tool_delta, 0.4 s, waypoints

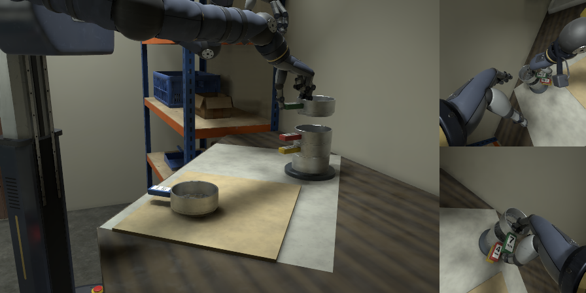R 196 139 963, 8 99 11, 88 -12 45, 55, tips 15 12 124, 24 82 125, 7 81 126, -10 43 56, -22 42 51. L 118 -49 1079, 0 100 0, -95 0 32, 96, tips 15 12 123, 21 -106 124, 4 -106 125, -13 -107 122, -28 -104 102. Camera 348, 0 26 96, 100 -1 0

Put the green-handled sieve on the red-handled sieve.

R499495538500499500485t501525496i499490499m499485497r500500500l501500500 L500500500
